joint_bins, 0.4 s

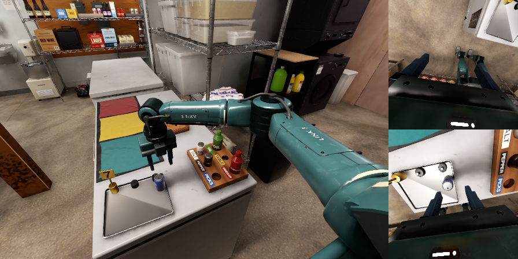R joints 84 22 -92 78 -94 85 -124, 528 -95 971, 0 -1 -100, 0 -100 1, 55. L joints 131 73 -104 122 -67 105 -129, 333 311 1184, 0 -1 -100, 1 -100 1, 110. Torso joints 464. Base. Head -24 36. Camera 109 -35 1408, 74 -33 -58, -41 -91 0

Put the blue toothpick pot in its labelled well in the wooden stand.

118 119 123 119 121 118 130 128 128 128 128 128 128 128 128 255 128 128 128 128 128 128
